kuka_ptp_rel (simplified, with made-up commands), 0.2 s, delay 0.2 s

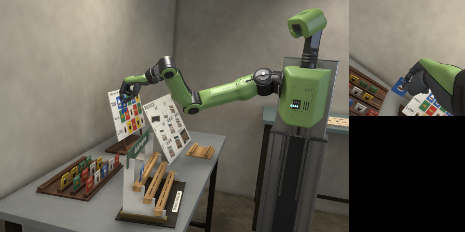R joints 39 59 92 -106 48, 467 -637 310, 0 -34 -94, 20 -92 34, 0, tips 21 48 121, 21 60 126, 5 34 76, -9 33 67. Torso joints 666. Base. Camera 1479 72 552, -88 -42 -23, -45 89 7

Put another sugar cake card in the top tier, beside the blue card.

PTP_REL {A1 0.73, A2 0.22, A3 1.01, A4 -0.92, A5 -0.31}
